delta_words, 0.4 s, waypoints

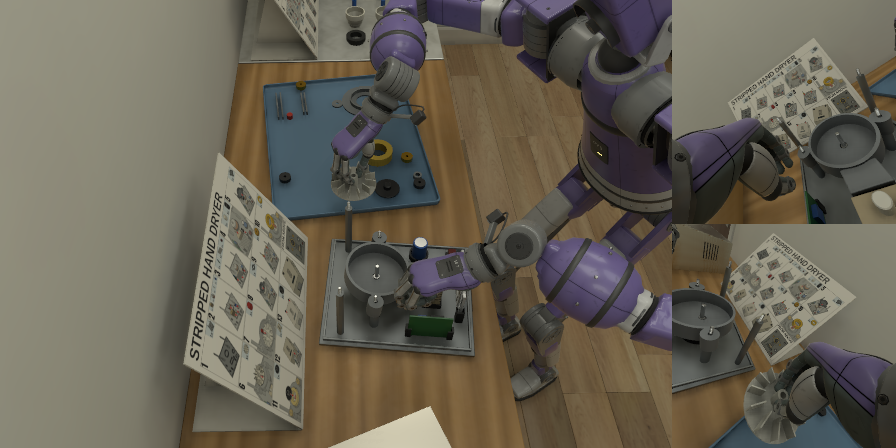R 26 912 874, 0 100 -1, -86 0 -52, 8, tips 15 35 124, 24 59 125, 6 59 125, -10 42 56. L 126 894 552, -26 97 -2, 96 26 11, 12, tips 15 -33 124, 23 -60 125, 6 -60 126, -10 -40 66. Base. Camera 1027, -1 78 63, 100 1 0

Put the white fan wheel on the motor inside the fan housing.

R right 46 up 76 near 85 ccw 1 close 8t501514495i498493498m500493497r500500500 L right 0 close 1t500500500i500500501m500501499r500500500 B500500500
